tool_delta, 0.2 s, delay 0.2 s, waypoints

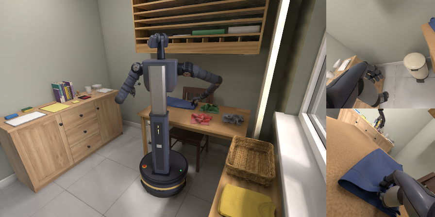R 341 732 1820, -22 97 11, -87 -25 43, 0, tips 15 47 121, 20 61 125, 4 61 124, -12 57 121, -28 59 109. L -368 605 1886, 0 100 8, 6 8 -99, 36, tips 15 -21 124, 21 -72 125, 4 -73 125, -12 -73 121, -28 -75 109. Base. Camera 788, -1 39 92, 100 3 0

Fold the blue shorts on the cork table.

R500503498499500500500t503520489i500485494m500494497r500501500l500499500 L500499500500500501501t500500500i500500501m500500501l500500500
